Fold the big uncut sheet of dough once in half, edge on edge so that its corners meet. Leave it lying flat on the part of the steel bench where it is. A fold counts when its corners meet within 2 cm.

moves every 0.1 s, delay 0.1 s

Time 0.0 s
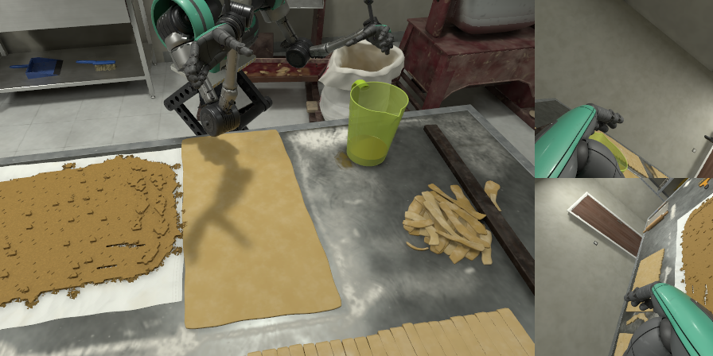C544 R476588423539504408409518463096t515488623i521606624m504606625r487607622l472604602e463664486 L572623524430505429435537566096t515512623i521394624m504394625r487393622l472396602e530675615

hold
Rm500498500
Ri498500500m500481499r500489501l500498501
Ri496500500m500456485r500458494l502476507
Ri495500500m502444462r502436467l506446496
Rm502457456r503447447l507438468
Ri498500500m502481467r502475452l504461454
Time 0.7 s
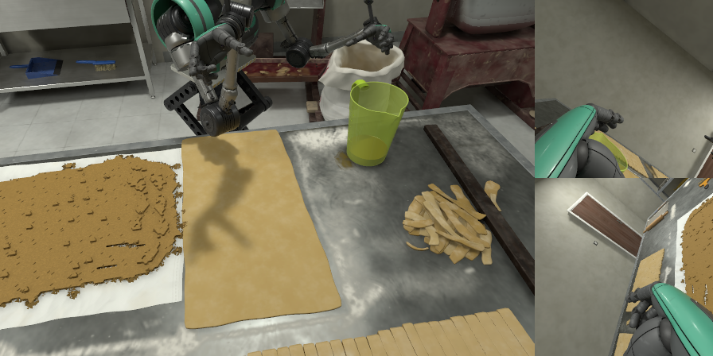C544 R476588423539504408409518463076t515488623i517605624m505554601r488552605l476565606e463664486 L572623524430505429435537566096t515512623i521394624m504394625r487393622l472396602e530675615

Rm501495486l501487464
Rm500498493l501500483
Ri499499500m500500495r500500498l501500495
R500499500t500506501i499494501l501500496
R500497500t500511501i500489501
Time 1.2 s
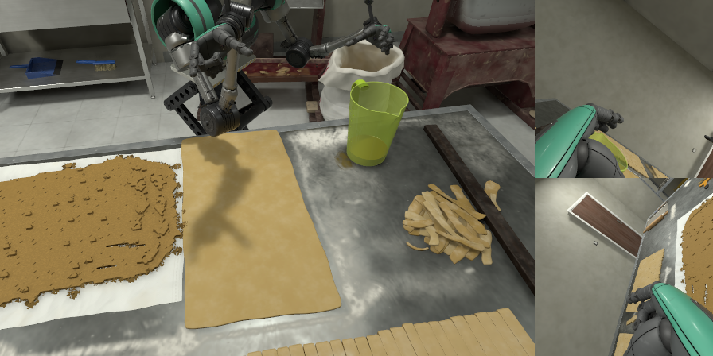C544 R476587423539504408409518463071t515488623i515604624m506543575r490540567l479539561e463664486 L572623524430505429435537566096t515512623i521394624m504394625r487393622l472396602e530675615

Rt500512501i500486499
Rt500511499i500487493
Rt500510494i500487486
Rt500512486i501489484
Rt500511484i500496492
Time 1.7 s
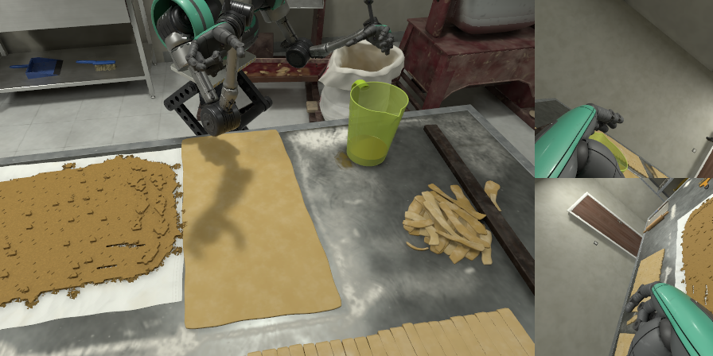C544 R476587423539504408409518463042t515506621i515582615m506544574r490540567l479539560e463664485 L572623524430505429435537566096t515512623i521394624m504394625r487393622l472396602e530675615

Rt500507492i499500500
Rt500508499i501492497m500500499r500501498l500500499
R501499500500499501500t500502497i500498497m500500501r500501500l501500500
R504498500500498504500t500504498i501495498m500500499r500501499l500500499
R508496500500496507500t500498497i499504500m500500501r500500501l500500501
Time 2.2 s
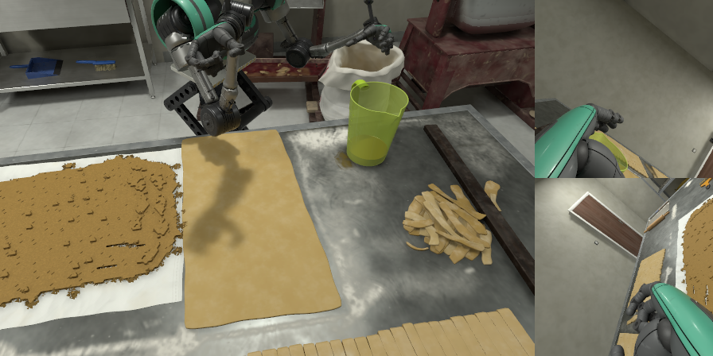C544 R476587423539504408409517462026t516518609i516575607m506544574r490540566l479539559e463664485 L572623524430505429435537566096t515512623i521394624m504394625r487393622l472396602e530675615

R513496500500493511500t500498499i500502500e494497493
R518495501499491515500e490497490
R521495502499490518500e489496488
R525496502499488522500e489495487
R529497503498486527500e487494486
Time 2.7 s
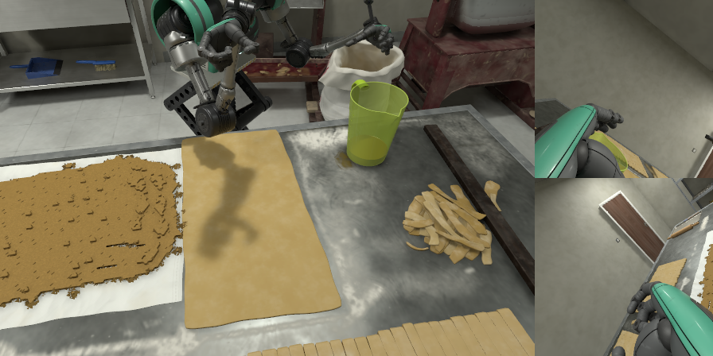C544 R485585424549515414414494450029t516516607i516577608m506544574r490540566l478539560e460662481 L572623524430505429435537566096t515512623i521394624m504394625r487393622l472396602e530675615

R532500505497485531500e484493485
R533503506497484534500e482491484
R533507507497483538500e480489483
R533511509495483542500e479487482
R532517510494482546500e477486481
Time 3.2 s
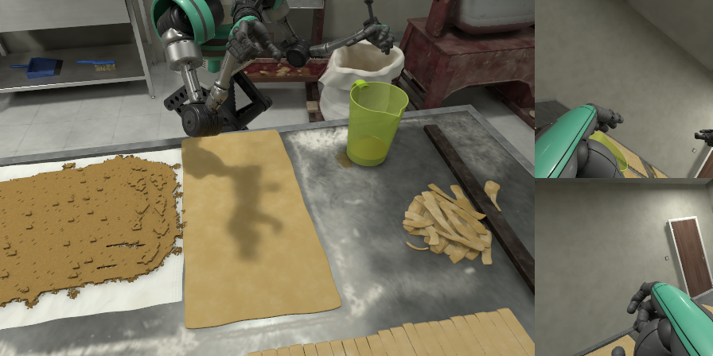C544 R502588427554543427449447432030t516516607i516577608m506544574r490540566l478539560e452658473 L572623524430505429435537566096t515512623i521394624m504394625r487393622l472396602e530675615

R530524510494481549500e475484482
R526530509493481552500e473482483
R520535508492480554500e471480483
R513540507492479556500e469478484
R505544505493478558500e469476486
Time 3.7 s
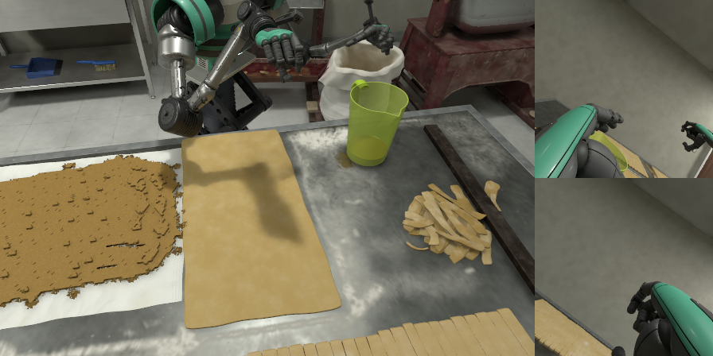C544 R514604432522570432534429438030t516516607i516577608m506544574r490540566l478539560e439649463 L572623524430505429435537566096t515512623i521394624m504394625r487393622l472396602e530675615

R497547503494477559500e468474488
R488549501495476559500e466472490
R480553500498474559500e465471493
R473561503504471558500e464471496
R465570507511471555500e464471499
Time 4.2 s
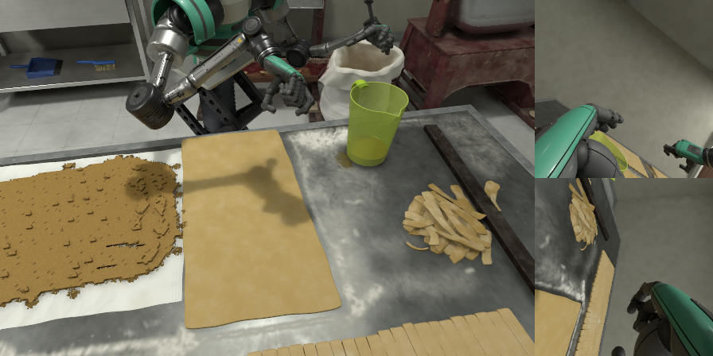C544 R507629433479562425597501474030t516516607i516577608m506544574r490540566l478539560e423635457 L572623524430505429435537566096t515512623i521394624m504394625r487393622l472396602e530675615

R456573512518472550500e465471502
R448568516523474545500e467471504
R441560520528475540500e471469506
R437552523531478535500e472470508
R434541526534481529500
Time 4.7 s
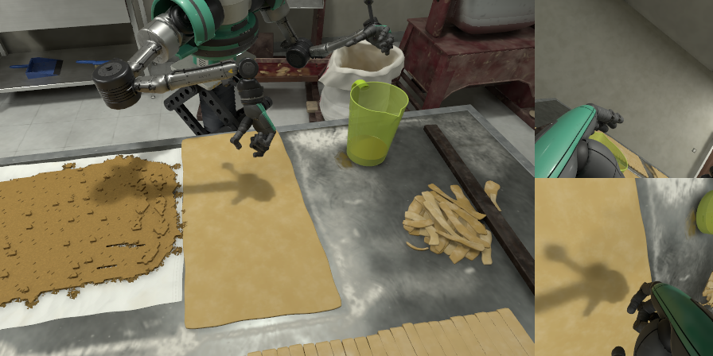C544 R481664440463563432561572533030t516516607i516577608m506544574r490540566l478539560e405620458 L572623524430505429435537566096t515512623i521394624m504394625r487393622l472396602e530675615

R434532530536484523500
R437523532536488517500
R443514533536493512500e481472514
R449507533535497507500e483474515
R457501533533500502500
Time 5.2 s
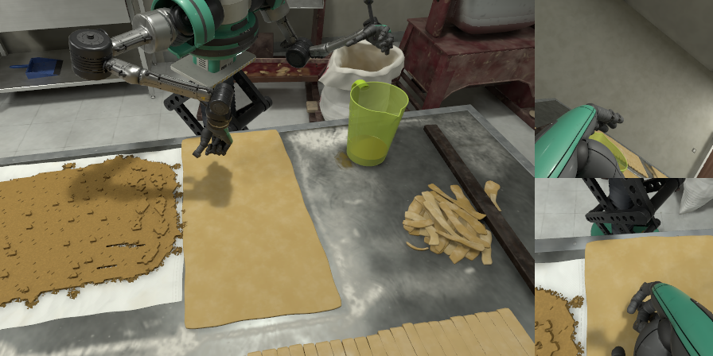C544 R448678457451580467525550583030t516516607i516577608m506544574r490540566l478539560e393604464 L572623524430505429435537566096t515512623i521394624m504394625r487393622l472396602e530675615

R464495531530503497500
R470492528527506494500
R477490524523508492500e491476516
R483489520519509491500e493478515
R488488517516510490500e495480515
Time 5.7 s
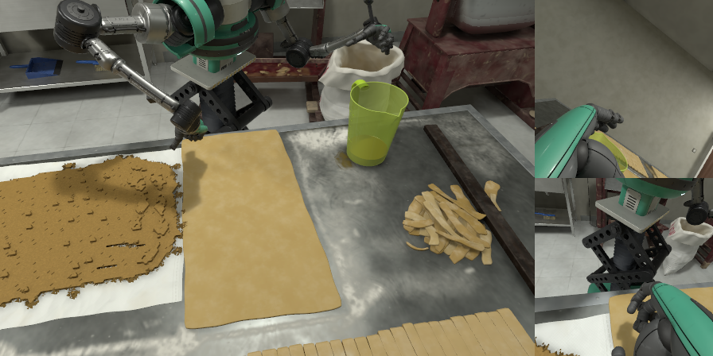C544 R432675472457590511534504594030t516516607i516577608m506544574r490540566l478539560e386590473 L572623524430505429435537566096t515512623i521394624m504394625r487393622l472396602e530675615

R492488513513511490500e496482514
R495489509510511490500e497484513
R496490506507510491500e497486511
R497491504505508492500e498489510
R499492503504507493500e499490508
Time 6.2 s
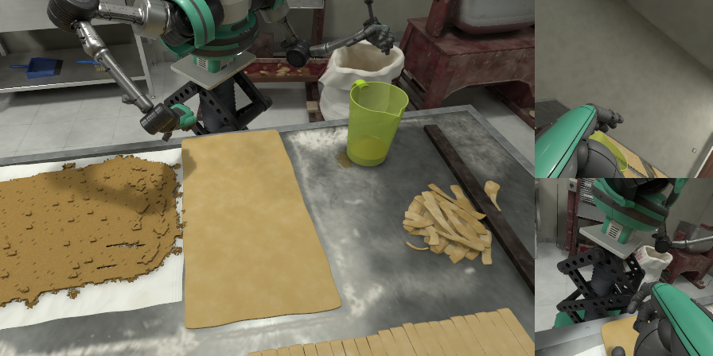C544 R429669479478591534549480585030t516516607i516577608m506544574r490540566l478539560e383581480 L572623524430505429435537566096t515512623i521394624m504394625r487393622l472396602e530675615

R500494501502506494500e500493507
R500496500501505496500e499494505 L500499500
R500498500501503498500e499497503
hold
hold
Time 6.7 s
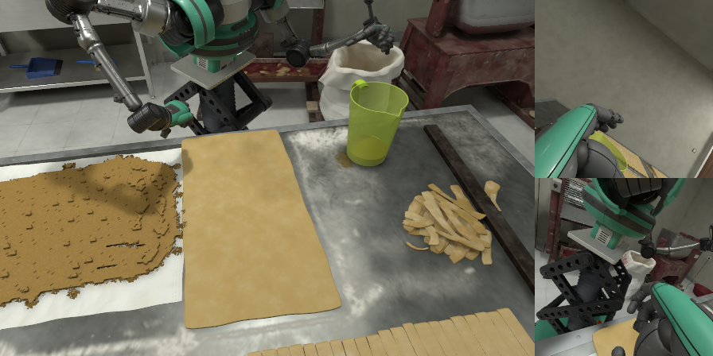C544 R429667479488591539554473580030t516516607i516577608m506544574r490540566l478539560e383577484 L572623524430505429435537566096t515512623i521394624m504394625r487393622l472396602e530674615

R500499500
hold
R500500501
R502509507495500499500
R504521515490499499500
R506528521486499499500
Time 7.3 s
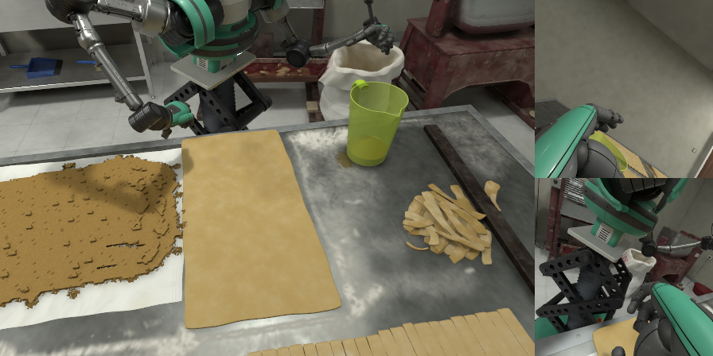C544 R430669481489593535553476581030t516516607i516577608m506544574r490540566l478539560e382577484 L572623524430505429435537566096t515512623i521394624m504394625r487393622l472396602e530675615

R507529522486499499500
R506529522486499499500
R505528521486500499500
R504519515490500499500
hold
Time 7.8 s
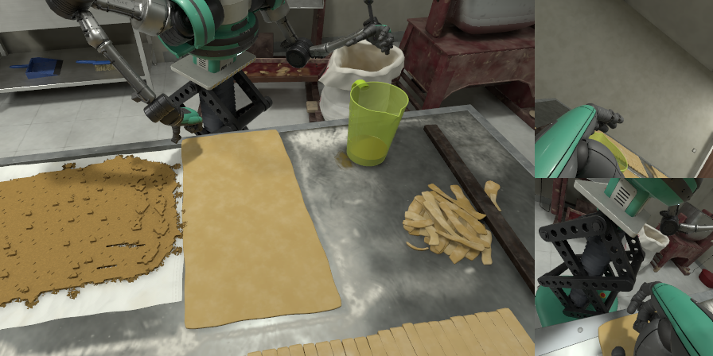C544 R433685491489599511552496585030t516516607i516577608m506544575r490540566l478539560e382575486 L572623524430505429435537566096t515512623i521394624m504394625r487393622l472396602e530675615

R501501501499500500500
hold
hold
R493506503
R487512505
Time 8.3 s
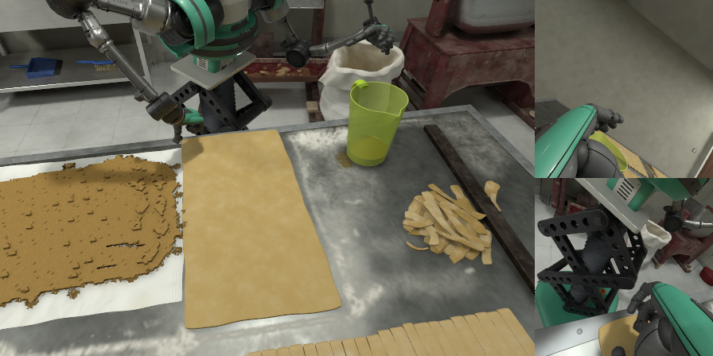C544 R433686492490599509552497585030t516516607i516577608m506544574r490540566l478539560e382575486 L572623524430505429435537566096t515512623i521394624m504394625r487393622l472396602e530675615

R486514505500501500500e502501497
R490512503e503501495
R494511502
R497509502
R498505501
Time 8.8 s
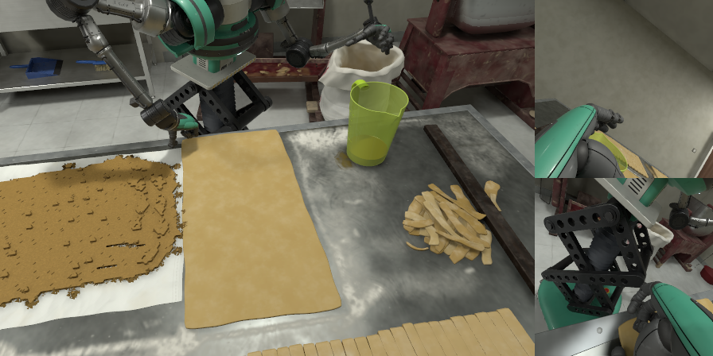C544 R428693493490599510553497585030t516516607i516577608m506544574r490540566l478539560e383576484 L572623524430505429435537566096t515512623i521394624m504394625r487393622l472396602e530675615

hold
R500500500
hold
hold
hold
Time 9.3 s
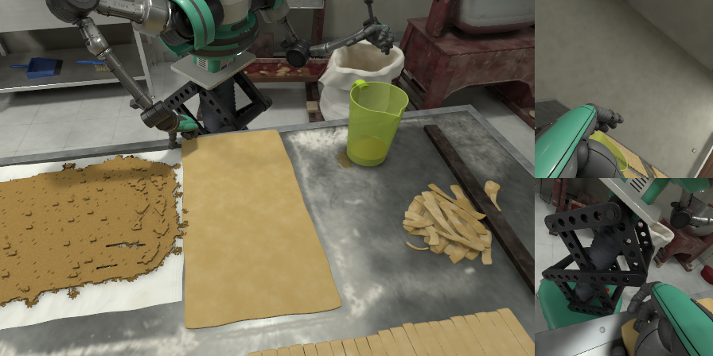C544 R427694494490599509553497585030t516516607i516577608m506544574r490540566l478539560e383577483 L572623524430505429435537566096t515512623i521394624m504394625r487393622l472396602e530675615

hold
R500501500
R500502500
hold
hold
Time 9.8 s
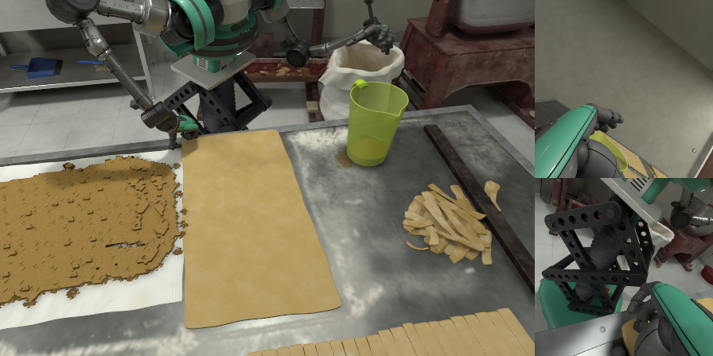C544 R427694494490599509553497585030t516516607i516577608m506544574r490540566l478539560e383577483 L572623524430505429435537566096t515512623i521394624m504394625r487393622l472396602e530675615

hold
R500500500
hold
R500501500
R500502500
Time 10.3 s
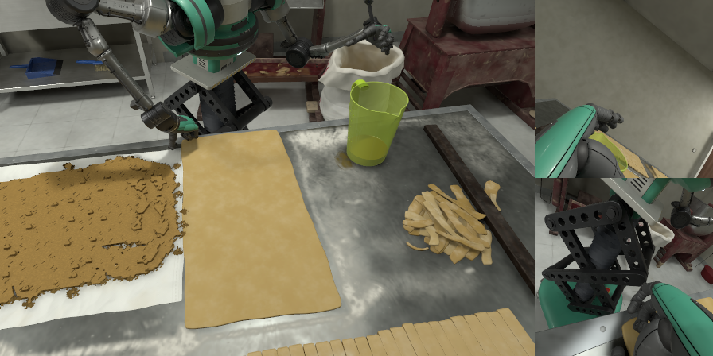C544 R427694493490599509553497585030t516516607i516577608m506544574r490540566l478539560e383577483 L572623524430505429435537566096t515512623i521394624m504394625r487393622l472396602e530675615

R500502500
hold
hold
hold
hold
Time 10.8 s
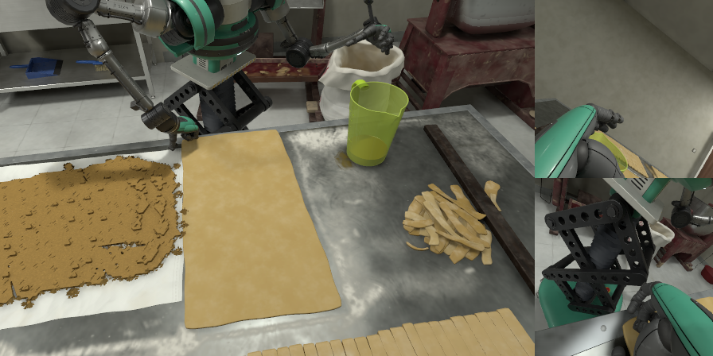C544 R427695493490599509553497585030t516516607i516577608m506544574r490540566l478539560e383578482 L572623524430505429435537566096t515512623i521394624m504394625r487393622l472396602e530675615

hold
hold
R502501500t500503499i500495500
R505501499
R505501499t501506499i501495500
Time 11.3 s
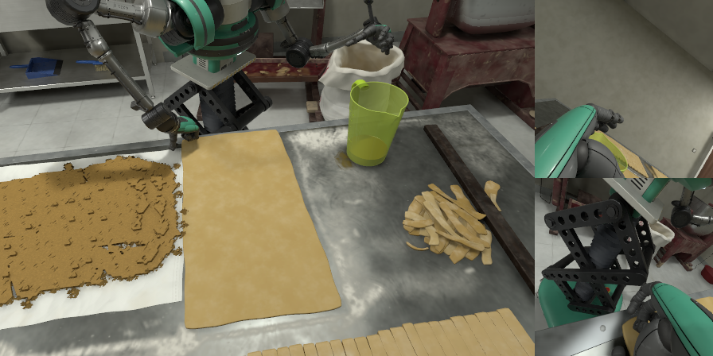C544 R428695493490599509553497585027t516517607i516575608m506544574r490540566l478539560e383578482 L572623524430505429435537566096t515512623i521394624m504394625r487393622l472396602e530675615

R504500499t501505500i501495500
R503500499i501495500
R503500499i500495500
R502500498i500495500
R502500498t500503500i500495500
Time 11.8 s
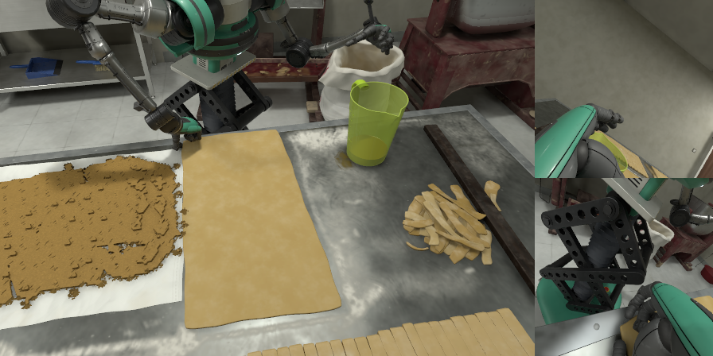C544 R430695493490599509553497585018t517523606i517568608m506544574r490540566l478539560e384579481 L572623524430505429435537566096t515512623i521394624m504394625r487393622l472396602e530675615

R503500498t500503500i501495500
R503500499t500504500i501495500
R503500499t500504500i500495500
R502500499t500504500i500495500
R502500498t500504500i500495500
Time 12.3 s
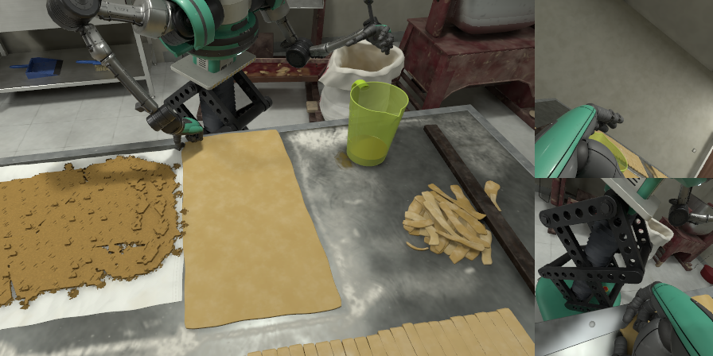C544 R431695492490599509553497585010t517528606i518561608m506544574r490540566l478539560e384580480 L572623524430505429435537566096t515512623i521394624m504394625r487393622l472396602e530675615

R502500498t501504500i501495500
R502500498t501504500i501495500
R502500499t500504500i501495500
Rt500504500i501495500
Rt499504500i500495499
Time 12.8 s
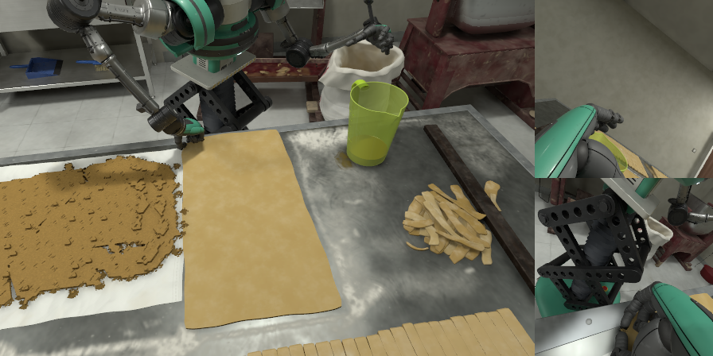C544 R432695491490599509553497585001t518533607i519554608m506544574r490540566l478539560e384581480 L572623524430505429435537566096t515512623i521394624m504394625r487393622l472396602e530675615

Rt500504500i501495499
Rt500504499i501495498
Rt500504499
Rt500501499i500499499
R500500500t500504498i500496497m500500499r500500499l501500499
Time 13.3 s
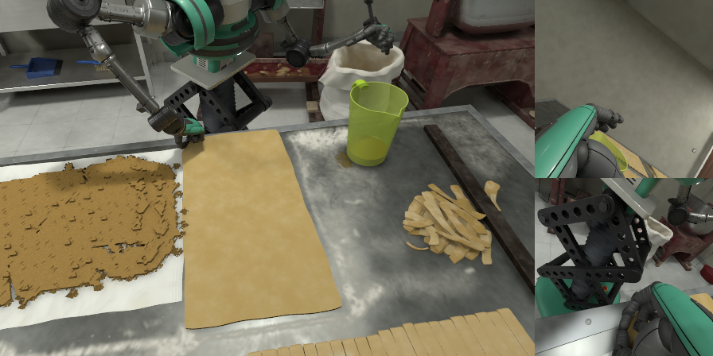C544 R432695491490599509553497585000t518536607i520551608m506544574r490540566l478539560e384581480 L572623524430505429435537566096t515512623i521394624m504394625r487393622l472396602e530675615

Rt501507496i501493495m500500497r500500497l501500497
R501496500t501512494i502489493
R502491500t502514492i503487491m500500497r500500497
R504486500t502515492i503486490m500500497r500500497l501500497
R506483500t502515491m500500497
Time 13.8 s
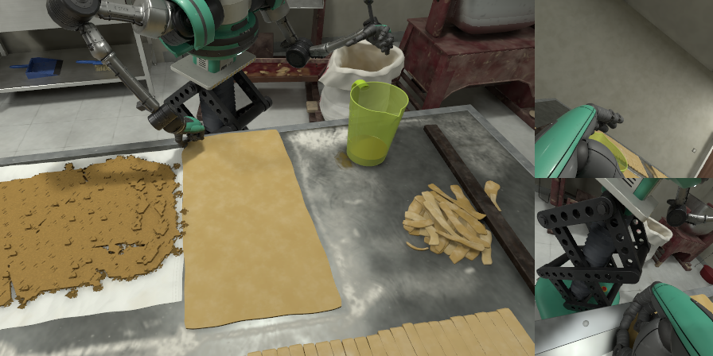C544 R433693491490599509553497585000t517536607i519550608m506544571r490540563l479539557e384580481 L572623524430505429435537566096t515512623i521394624m504394625r487393622l472396602e530675615

R509481499i503486489m500500497r500500497
R511480499t502516491i503485489m500500497r500500497l500500498
R508486500m500500497l500500498
Rt502517490i503485488m500500497r500501497l500501498
Rm500500497
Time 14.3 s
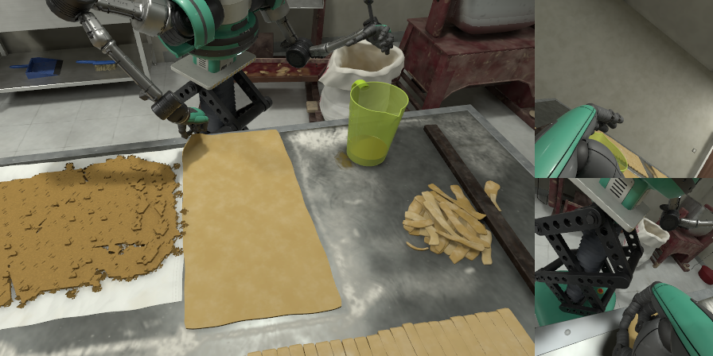C544 R437685491490599509553498585000t518536607i520550608m506544566r490540559l479539553e383576485 L572623524430505429435537566096t515512623i521394624m504394625r487393622l472396602e530675615

Rm500500497l500501499
Rm500501498r500501499l500501499
hold
Rr500501499l500501499
Rr499501499l500501499
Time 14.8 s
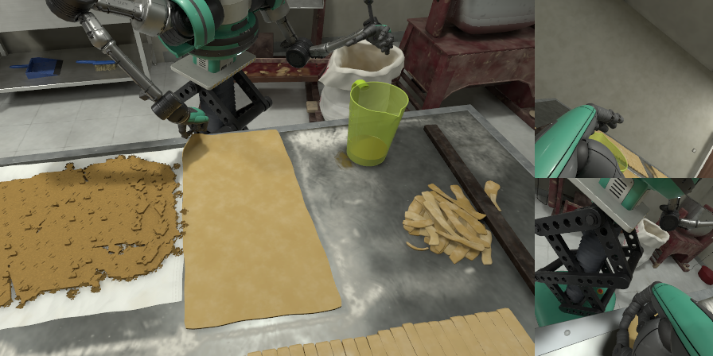C544 R437685491490599509553497585000t518537607i520550608m506545563r490541557l478541552e383576485 L572623524430505429435537566096t515512623i521394624m504394625r487393622l472396602e530675615

hold
Rr499501499
Rr500501499
hold
hold
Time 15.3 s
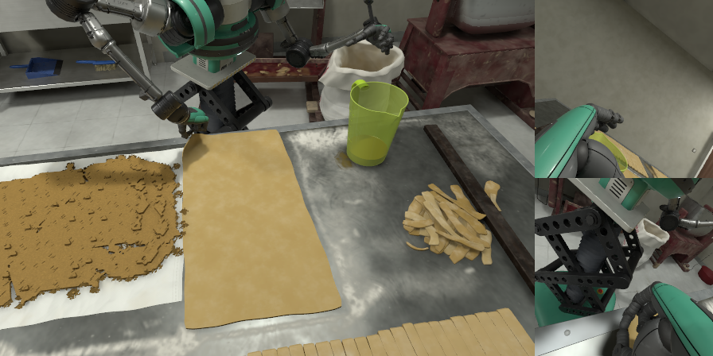C544 R437685491490599510553497585000t518537607i520550608m506545563r490543556l478542551e383576485 L572623524430505429435537566096t515512623i521394624m504394625r487393622l472396602e530675615

hold
hold
hold
hold
hold
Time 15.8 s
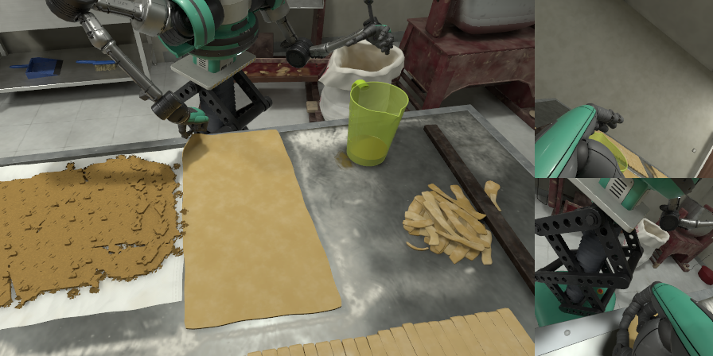C544 R437685491490599510553497585000t518537607i520550608m506545563r490543556l478542551e383576485 L572623524430505429435537566096t515512623i521394624m504394625r487393622l472396602e530675615

hold
hold
hold
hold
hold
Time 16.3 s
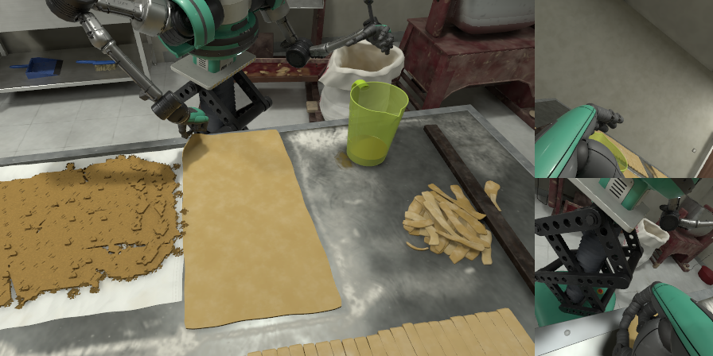C544 R437685491490599510553497585000t518537607i520550608m506545563r490543556l478542551e383576485 L572623524430505429435537566096t515512623i521394624m504394625r487393622l472396602e530675615

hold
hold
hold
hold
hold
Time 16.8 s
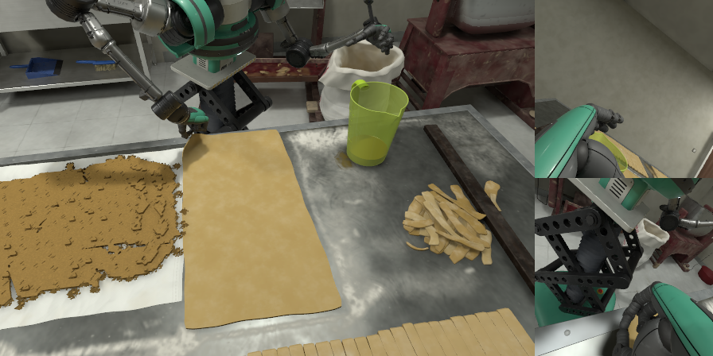C544 R437685491490599510553497585000t518537607i520550608m506545563r490543556l478542551e383576485 L572623524430505429435537566096t515512623i521394624m504394625r487393622l472396602e530675615

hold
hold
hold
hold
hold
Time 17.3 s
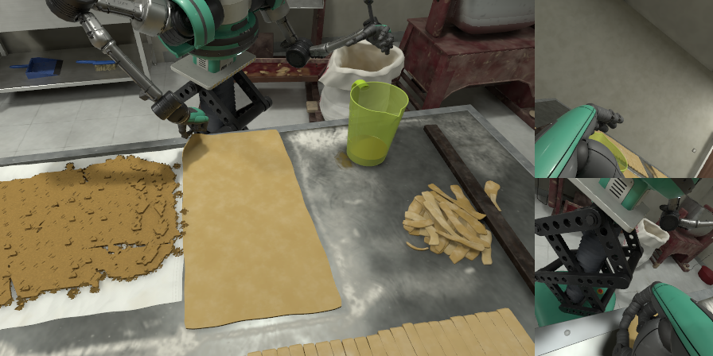C544 R437685491490599509553497585000t518537607i520550608m506545563r490543556l478542551e383576485 L572623524430505429435537566096t515512623i521394624m504394625r487393622l472396602e530675615

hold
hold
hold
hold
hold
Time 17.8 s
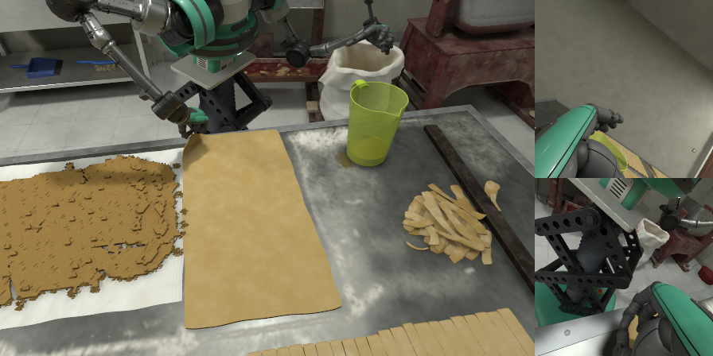C544 R437685491490599509553497585000t518537607i520550608m506545563r490543556l478542551e383576485 L572623524430505429435537566096t515512623i521394624m504394625r487393622l472396602e530675615

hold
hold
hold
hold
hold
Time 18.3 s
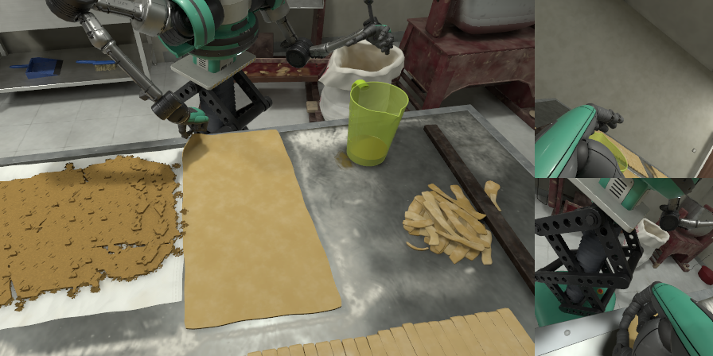C544 R437685491490599509553497585000t518537607i520550608m506545563r490543556l478542551e383576485 L572623524430505429435537566096t515512623i521394624m504394625r487393622l472396602e530675615

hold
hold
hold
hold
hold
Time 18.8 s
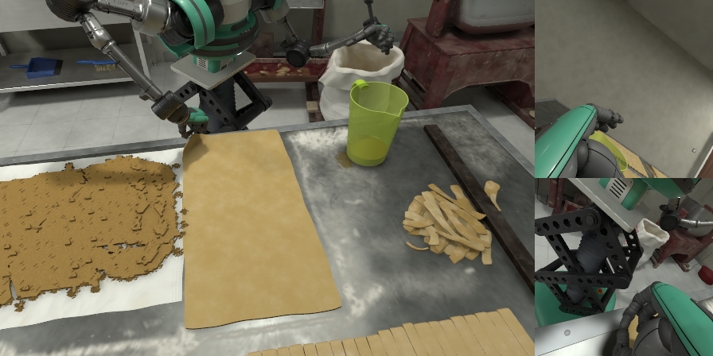C544 R437685491490599509553497585000t518537607i520550608m506545563r490543556l478542551e383576485 L572623524430505429435537566096t515512623i521394624m504394625r487393622l472396602e530675615

R508491500505505500500
R517483501511510501500
R521479501514512501500
R521480501514512501500
R522481502512513501500
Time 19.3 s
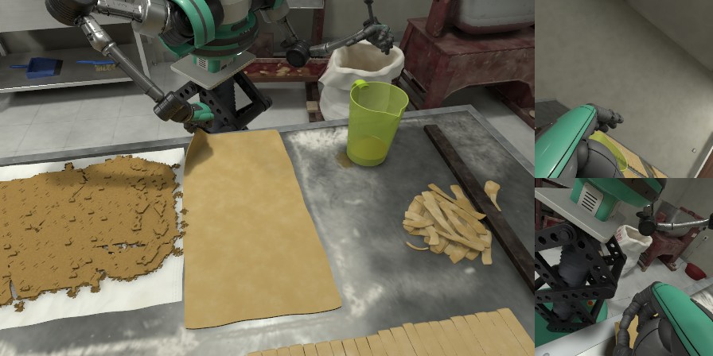C544 R444678492491596525563486576000t517537607i520550609m506545563r490543556l478542551e382578484 L572623524430505429435537566096t515512623i521394624m504394625r487393622l472396602e530675615

R524483503511513502500e495512497
R526486503509514502500e492518498
R529489503507515503500e491521498
R532493504504515504500e495518496
R535496505502516505500
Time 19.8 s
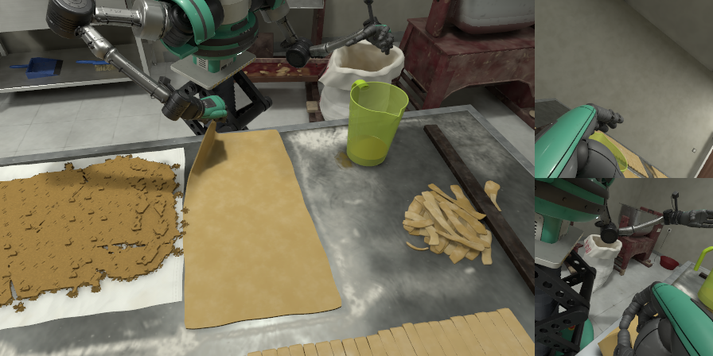C544 R457671494495590542581479555000t516537606i519550609m506545563r490543556l478542551e379585482 L572623524430505429435537566096t515512623i521394624m504394625r487393622l472396602e530675615

R536499504501517505500
R536503504500518505500
R534507505500518504500
R532511504500518503500
R529515504500518502500
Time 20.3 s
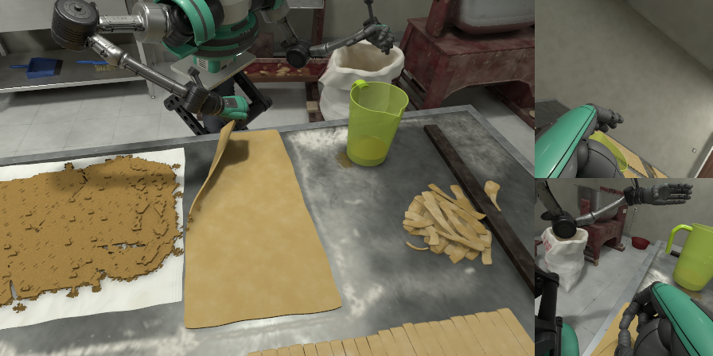C544 R476672497500589545595486528000t516537606i520550609m506545563r490543556l478542551e383590476 L572623524430505429435537566096t515512623i521394624m504394625r487393622l472396602e531675615

R527518503499518501500
R524520503499517501500
R522521503499515501500e521505481
R518519503499512500500e524502482
R514517502499509500500
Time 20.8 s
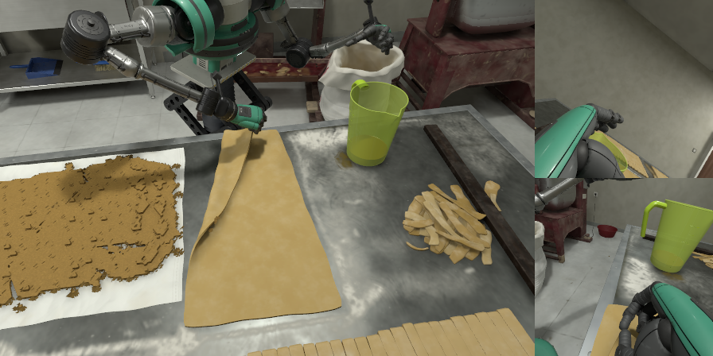C544 R489682498510590543599489500000t515537606i520550609m506545563r490543556l478542551e391594467 L572623524430505429435537566096t515512623i521394624m504394625r487393622l472396602e531675615

R512516502499507500500
R511516502
R509513503
R505507502500501499500
R501502501
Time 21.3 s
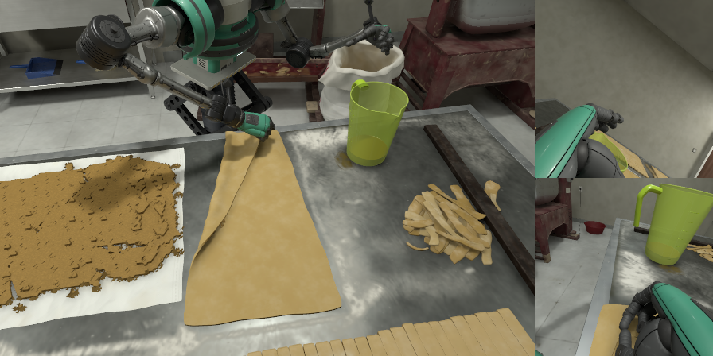C544 R495690499513590542599489492000t515537606i519550609m506545563r490543556l478542551e404594460 L572623524430505429435537566096t515512623i521394624m504394625r487393622l472396602e530675615

hold
hold
R500500501
hold
hold
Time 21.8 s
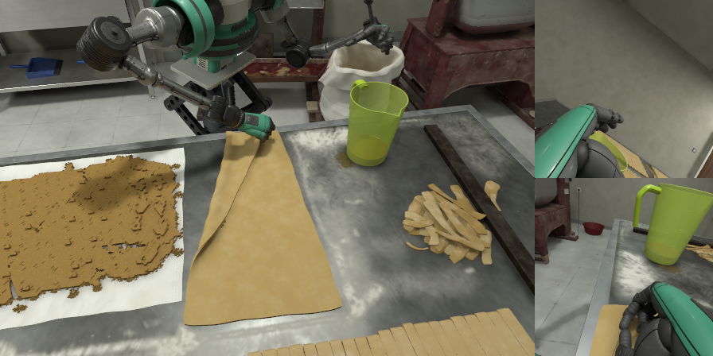C544 R495690499514590542599488491000t515537606i519550609m506545563r490543556l478542551e405595460 L572623524430505429435537566096t515512623i521394624m504394625r487393622l472396602e530675615

hold
hold
hold
hold
hold
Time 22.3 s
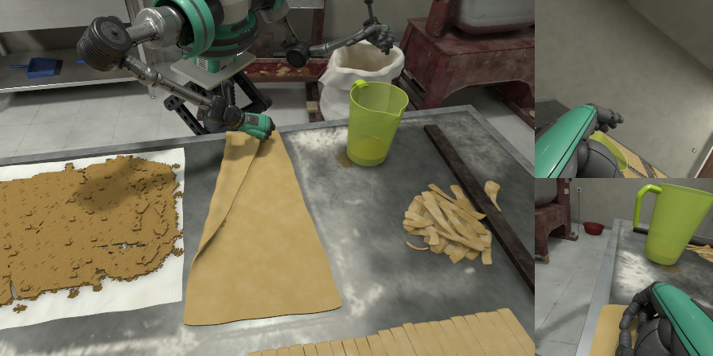C544 R495690499514590542599488491000t515537606i519550609m506545563r490543556l478542551e405595460 L572623524430505429435537566096t515512623i521394624m504394625r487393622l472396602e530675615

hold
hold
hold
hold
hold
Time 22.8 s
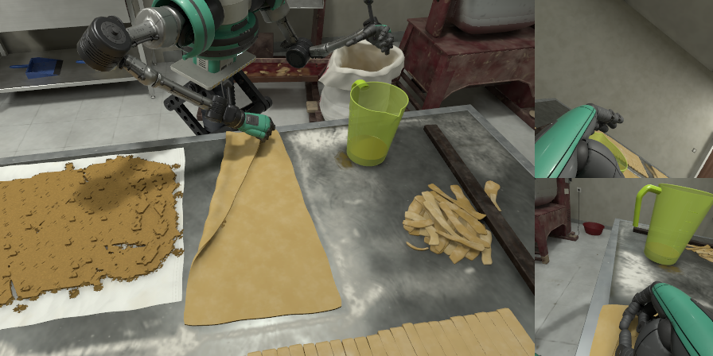C544 R495690499514590542599488491000t515537606i519550609m506545563r490543556l478542551e405595460 L572623524430505429435537566096t515512623i521394624m504394625r487393622l472396602e530675615

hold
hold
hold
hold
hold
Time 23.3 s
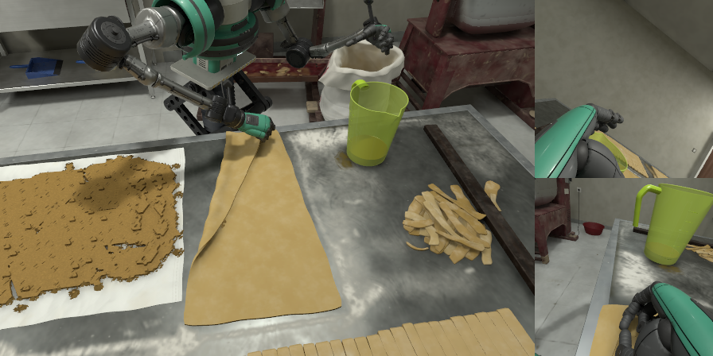C544 R495690499514590542599488491000t515537606i519550609m506545563r490543556l478542551e405595460 L572623524430505429435537566096t515512623i521394624m504394625r487393622l472396602e530675615

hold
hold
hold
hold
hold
